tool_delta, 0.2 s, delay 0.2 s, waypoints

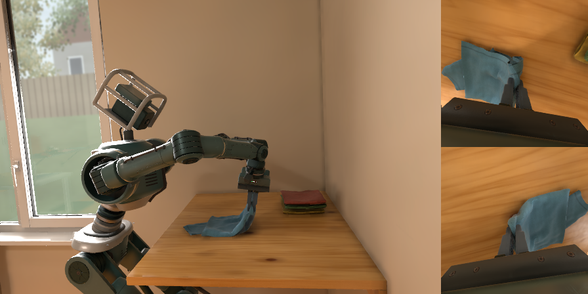R 91 352 1163, -13 99 10, -98 -15 13, 6. L 110 355 1303, -16 99 -6, 98 15 -15, 7. Base. Camera 451, -1 11 99, 100 6 0

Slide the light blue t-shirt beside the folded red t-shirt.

R502481512503499500499 L502519513498499500498 B500500500
